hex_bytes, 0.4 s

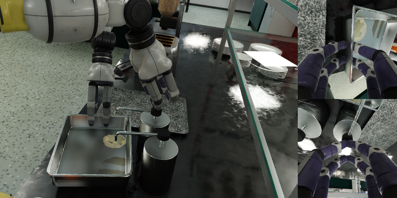R 103 460 743, 40 91 13, -33 0 94, 0, tips 29 -10 233, 29 8 233, -29 10 234, -29 -9 233. L -137 634 818, 5 81 -58, 7 -59 -81, 1, tips 29 13 233, 29 -13 233, -29 -13 233, -29 13 233. Camera 1606, 6 53 85, 99 -11 0

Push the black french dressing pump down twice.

7458056577FF8007FFFFF8008008008008008008008008008008008008007FD7FE8008017FFFFF800800800800800800800800800800800800
